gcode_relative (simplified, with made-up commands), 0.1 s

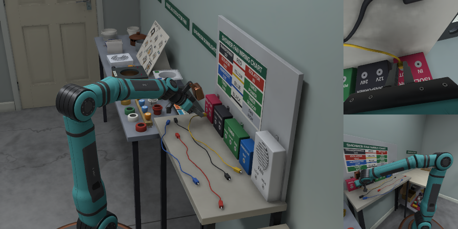R 580 357 50, 74 7 -67, -9 100 0, 14. Camera 137 -1502 1019, 14 88 -46, 99 -16 0

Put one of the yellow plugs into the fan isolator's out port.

G91 G1 X3.4 Y0.3 Z-0.1 A0.0 B0.0 C0.0 S0.0
